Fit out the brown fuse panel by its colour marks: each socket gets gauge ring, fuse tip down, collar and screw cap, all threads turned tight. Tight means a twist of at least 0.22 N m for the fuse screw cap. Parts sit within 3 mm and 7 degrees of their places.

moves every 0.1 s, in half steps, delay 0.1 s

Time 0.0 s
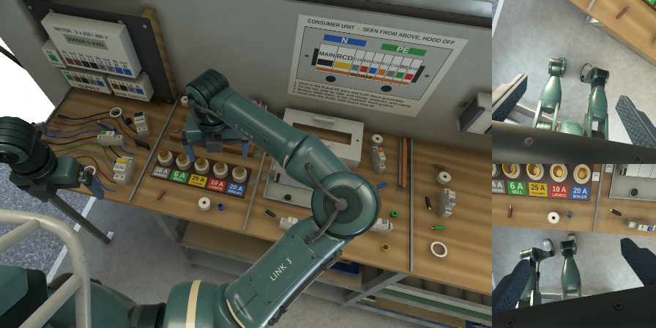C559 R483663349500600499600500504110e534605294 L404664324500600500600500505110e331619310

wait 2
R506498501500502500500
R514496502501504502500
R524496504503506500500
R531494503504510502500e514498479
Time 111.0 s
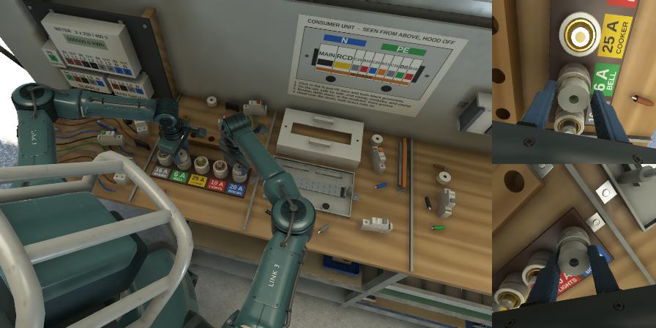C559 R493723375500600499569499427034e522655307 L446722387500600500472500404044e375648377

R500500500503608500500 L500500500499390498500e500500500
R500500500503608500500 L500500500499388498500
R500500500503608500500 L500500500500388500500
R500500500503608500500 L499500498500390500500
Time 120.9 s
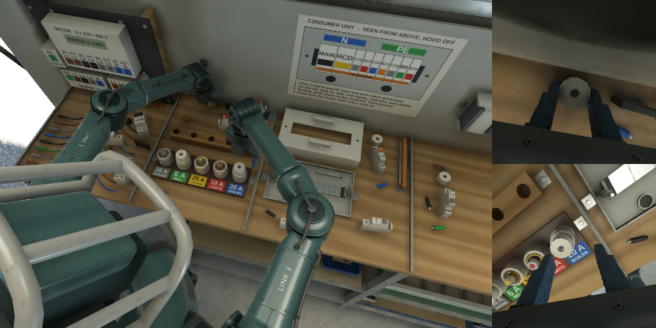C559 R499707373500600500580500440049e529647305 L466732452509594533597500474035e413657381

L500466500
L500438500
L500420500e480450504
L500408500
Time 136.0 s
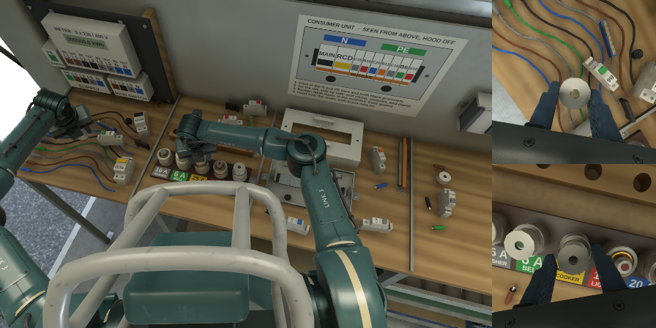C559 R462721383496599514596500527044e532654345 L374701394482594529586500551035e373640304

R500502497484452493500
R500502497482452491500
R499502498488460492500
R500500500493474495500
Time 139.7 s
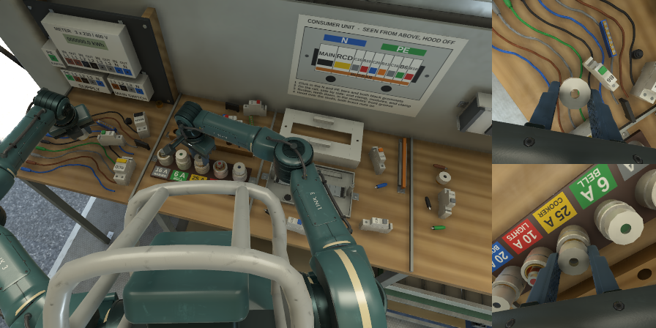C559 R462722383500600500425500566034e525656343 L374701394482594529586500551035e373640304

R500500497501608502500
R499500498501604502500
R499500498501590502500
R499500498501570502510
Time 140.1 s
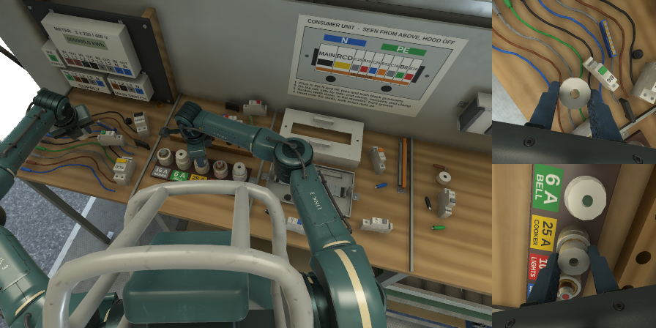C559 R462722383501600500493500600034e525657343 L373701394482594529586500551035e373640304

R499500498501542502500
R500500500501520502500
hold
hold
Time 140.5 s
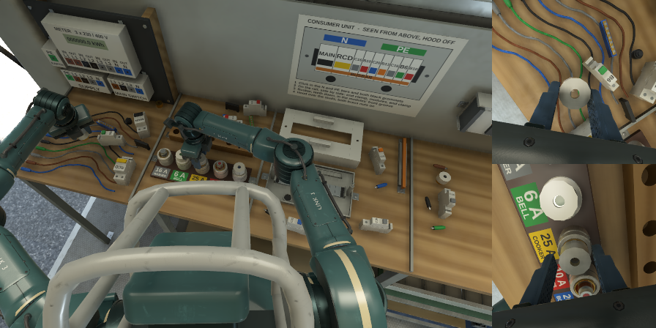C559 R462722382500600500527500596044e525657343 L374701394482594529586500551035e373640304

hold
R500500500500456500500
R500500500499410498500
R500498500500390497500
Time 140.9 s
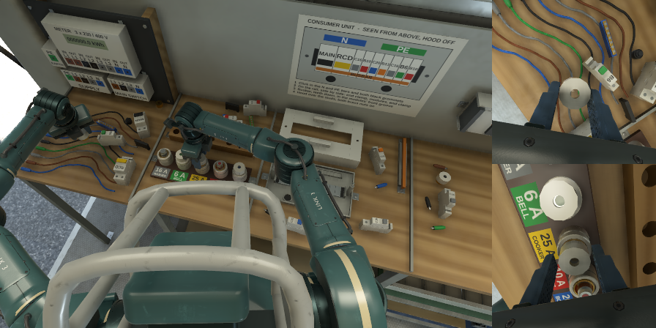C559 R462722382500600500518500598044e526657343 L374701394482594529586500551035e373640304

R500498500500388500500
R500500500500388500500
R500500500500388500500
R498500501500388500500
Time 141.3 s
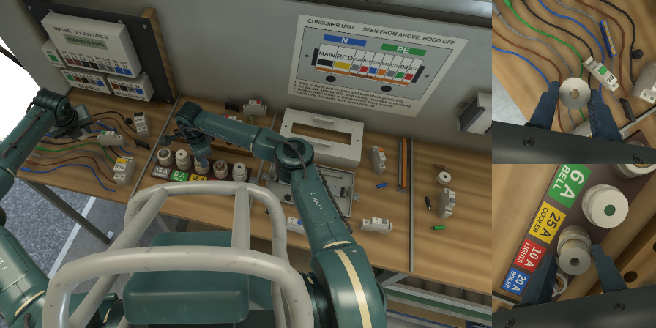C559 R462722383500600500442500581044e526657343 L374701394482594529586500551035e373640304

R500500500500388500500
R500500500502388499500
R500500500502388499500
R500500500500390500500
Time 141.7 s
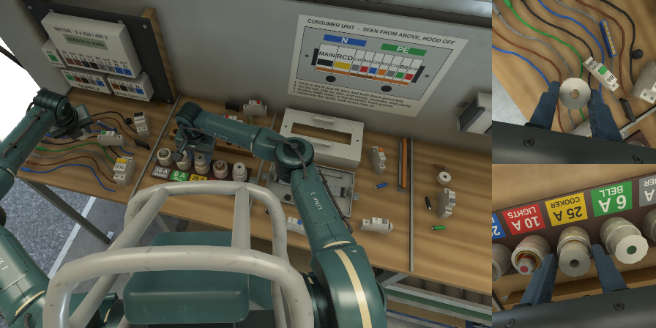C559 R462722382500600500401500515044e526656343 L374701394482594529586500551035e373640304

R500500500499390498500
R501500502500388500500
R500500500500388500500
R500500500500388500500
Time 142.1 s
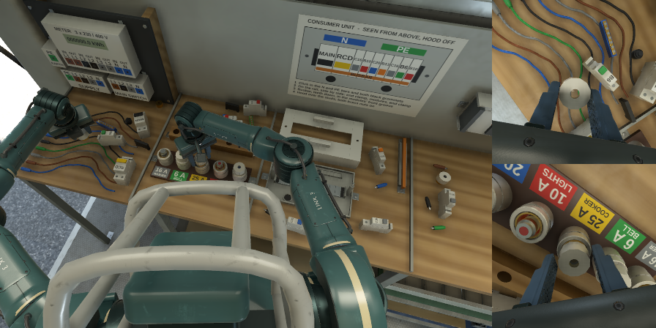C559 R462722383500600500420500439044e525656343 L374701394482594529586500551035e373640304

R498500501502388499500
R498500501502388499500
R500500500499388498500
R500500500499388498500
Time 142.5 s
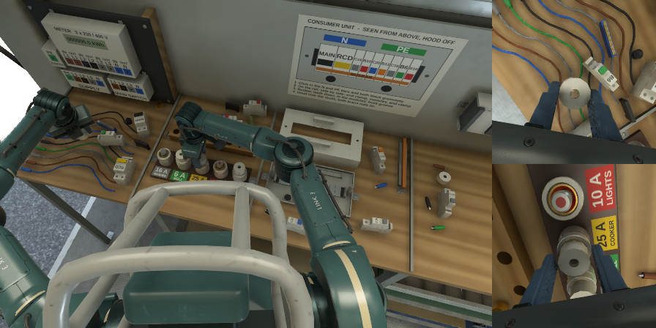C559 R462722383500600500488500401044e525656343 L374701394482594529586500551035e373640304

R500500500500390500500
R500500500500390500500
R500500500500388500500
R500500500499388498500
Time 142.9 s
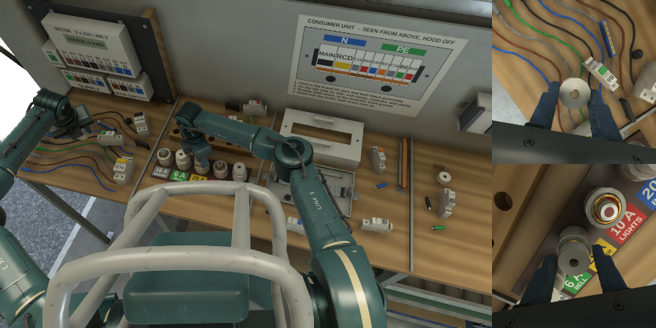C559 R462722383500600500563500422044e525656343 L374701394482594529586500551035e373640304

R500500500499388498500
R500498500500388500500
R500500500500388500500
R501500502502388499500
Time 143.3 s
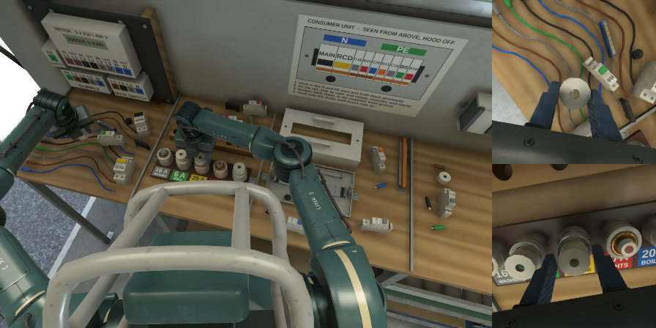C559 R462722383500600500600500501044e525656343 L374701394482594529586500551035e373640304

R500500500502392499500
R500500500500408500500
R500500500499430498460
R500500500499458498460
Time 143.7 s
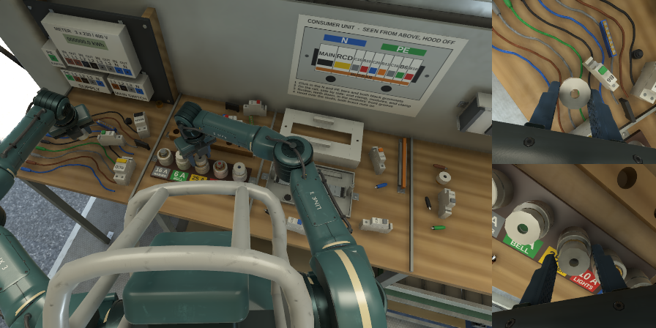C559 R462722383500600500579500561044e525655343 L374701394482594529586500551035e373640304

R500500500500480500460
R501500502500494500465
hold
hold
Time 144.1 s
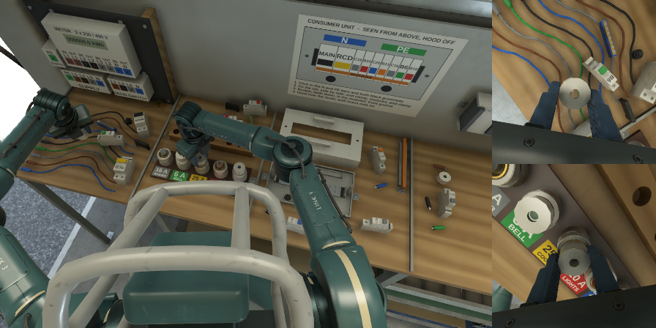C559 R462722383500600500565500576034e525655343 L374701394482594529586500551035e373640304

hold
hold
R500500500500544500500
R500500500501590502500
R500500500501610502500
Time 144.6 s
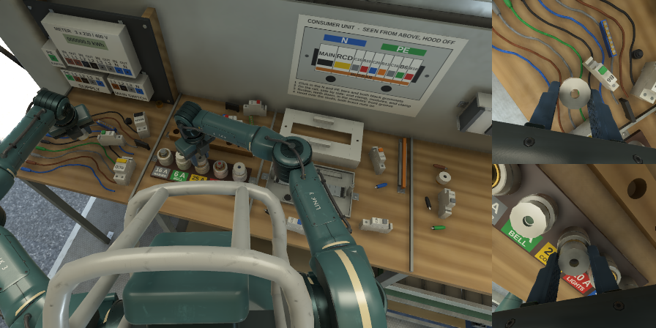C559 R462722383500600500585500553034e525656343 L374701394482594529586500551035e373640304

R500500500500612500500
R500500500501612502500
R500500500501612502500
R500500500501612502500
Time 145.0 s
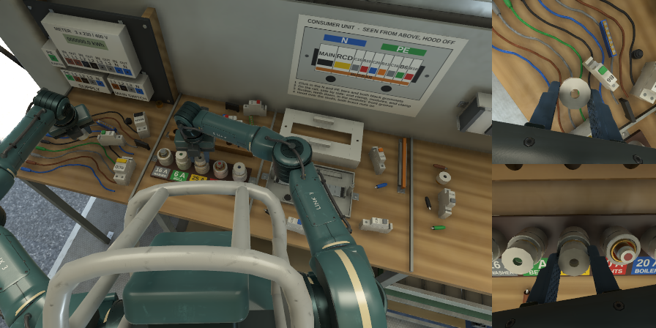C559 R462722383501600500597499476034e525656343 L374701394482594529586500551035e373640304

R500500500501612502500
R500500500501612502500
R500500500501612502500
R500500500501612502500
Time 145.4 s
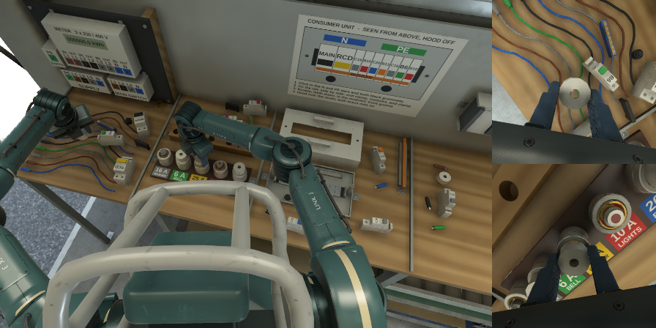C559 R462723383501600499559499419034e524656343 L374701394482594529586500551035e373640304

R500500500501612502500
R500500500501612502500
R500500500503612500500
R500500500503612500500
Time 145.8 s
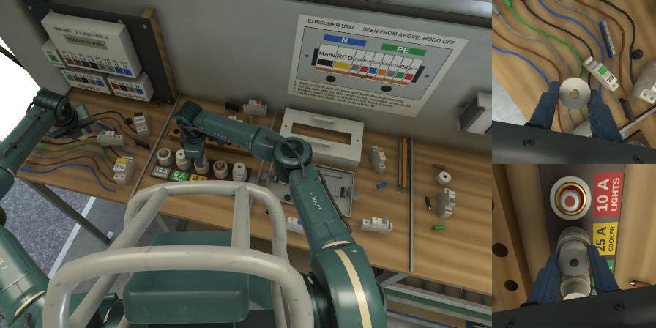C559 R462723383500600499483499402034e525656343 L374701394482594529586500551035e373640304

R500500500503612500500
R500500500503612500500
R500500500503612500500
R501500502502612499500
